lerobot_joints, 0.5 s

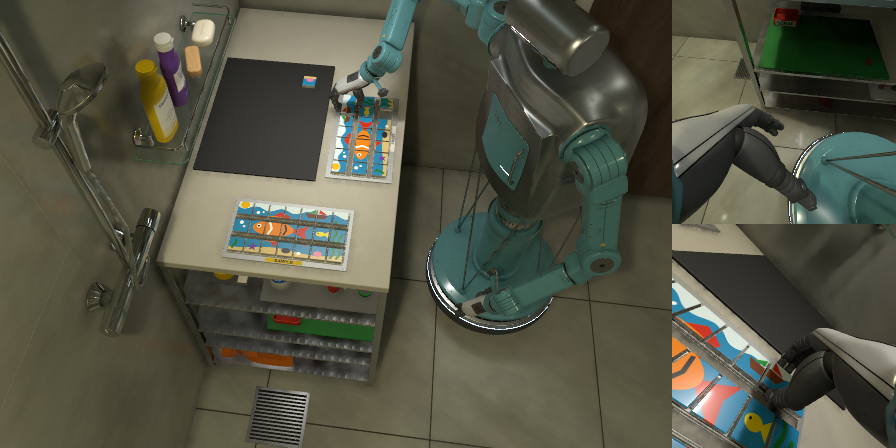R joints 101 78 -121 127 31 -64 96, 442 -380 832, 0 0 -100, 90 -43 0, 36, tips 15 21 125, 22 71 125, 4 72 125. L joints -8 18 -16 68 52 -36 2, 213 190 472, -42 -51 -75, -87 -3 50, 96, tips 15 12 123, 21 -106 124, 4 -106 125. Torso joints 261. Base. Camera 882 861 2219, -17 -52 -84, -95 31 0
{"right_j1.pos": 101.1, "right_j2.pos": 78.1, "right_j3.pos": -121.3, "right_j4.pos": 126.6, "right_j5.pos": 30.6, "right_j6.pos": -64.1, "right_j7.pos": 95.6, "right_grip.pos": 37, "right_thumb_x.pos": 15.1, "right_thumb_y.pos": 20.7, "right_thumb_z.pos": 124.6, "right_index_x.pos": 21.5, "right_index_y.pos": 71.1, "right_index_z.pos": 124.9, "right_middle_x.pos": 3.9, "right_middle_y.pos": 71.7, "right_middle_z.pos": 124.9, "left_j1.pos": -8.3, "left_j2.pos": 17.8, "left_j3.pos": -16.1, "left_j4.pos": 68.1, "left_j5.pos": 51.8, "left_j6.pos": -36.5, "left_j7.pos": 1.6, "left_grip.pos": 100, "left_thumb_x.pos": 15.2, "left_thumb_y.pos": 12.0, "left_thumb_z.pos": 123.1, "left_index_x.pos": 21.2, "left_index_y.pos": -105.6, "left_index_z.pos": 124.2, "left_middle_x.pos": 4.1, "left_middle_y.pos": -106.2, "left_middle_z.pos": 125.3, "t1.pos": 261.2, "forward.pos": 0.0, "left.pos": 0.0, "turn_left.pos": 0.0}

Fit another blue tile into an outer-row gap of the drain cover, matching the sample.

{"right_j1.pos": 99.6, "right_j2.pos": 77.3, "right_j3.pos": -121.6, "right_j4.pos": 125.6, "right_j5.pos": 29.1, "right_j6.pos": -63.2, "right_j7.pos": 96.9, "right_grip.pos": 22, "right_thumb_x.pos": 15.8, "right_thumb_y.pos": 31.6, "right_thumb_z.pos": 122.9, "right_index_x.pos": 21.3, "right_index_y.pos": 64.4, "right_index_z.pos": 123.4, "right_middle_x.pos": 3.9, "right_middle_y.pos": 68.7, "right_middle_z.pos": 124.1, "left_j1.pos": -8.3, "left_j2.pos": 17.8, "left_j3.pos": -16.1, "left_j4.pos": 68.1, "left_j5.pos": 51.8, "left_j6.pos": -36.5, "left_j7.pos": 1.6, "left_grip.pos": 100, "left_thumb_x.pos": 15.1, "left_thumb_y.pos": 12.0, "left_thumb_z.pos": 123.1, "left_index_x.pos": 21.2, "left_index_y.pos": -105.6, "left_index_z.pos": 124.2, "left_middle_x.pos": 4.1, "left_middle_y.pos": -106.2, "left_middle_z.pos": 125.3, "t1.pos": 261.2, "forward.pos": 0.1, "left.pos": 0.0, "turn_left.pos": 0.0}
